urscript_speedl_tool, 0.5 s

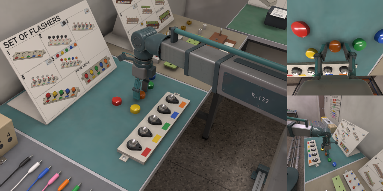R 38 749 937, 0 100 0, 51 0 86, 50. Camera 771, 4 63 77, 100 -6 0

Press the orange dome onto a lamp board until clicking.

speedl(in_tool([0.000, 0.000, 0.001, 0.00, 0.00, 0.00]), a=5)
rq_move(186)
